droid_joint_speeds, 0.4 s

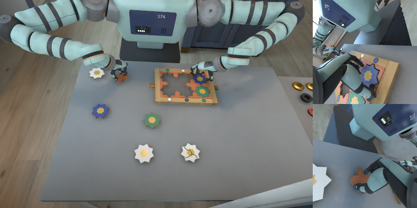R joints 75 75 -65 139 134 -72 -36, 290 -131 873, 0 0 -100, -61 80 0, 17, tips 13 18 104, 12 60 105, 6 37 54. L joints 52 100 -46 141 144 -69 -50, 289 222 883, 0 0 -100, 40 92 0, 38, tips 13 -5 96, 12 -74 97, 5 -36 58. Torso joints 167. Base. Camera 843 -25 1482, -56 7 -83, 1 100 7

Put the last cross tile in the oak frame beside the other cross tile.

[0.07, 0.03, 0.04, 0.02, 0.11, -0.03, 0.03, 0.97, -0.001, -0.010, 0.001, 0.000, 0.010, 0.001, 0.000, -0.003, 0.002, 0.05, 0.03, 0.04, 0.00, 0.10, -0.05, 0.02, 0.50, 0.000, 0.009, 0.007, 0.000, -0.008, 0.007, 0.000, 0.001, 0.004, 0.000, 0.000, 0.000, 0.000]
